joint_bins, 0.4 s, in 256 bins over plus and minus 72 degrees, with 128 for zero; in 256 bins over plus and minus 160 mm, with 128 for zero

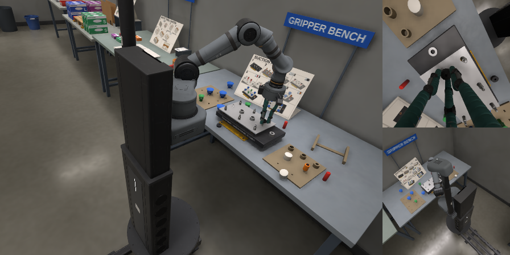R joints -46 78 47 86 -15 56 -144, 531 -116 109, 0 0 -100, -99 -12 0, 27. Torso joints 787. Base. Camera -408 -629 748, 53 61 -59, 79 -60 8

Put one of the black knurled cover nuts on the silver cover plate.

128 128 130 128 129 125 129 43 128 128 128 128
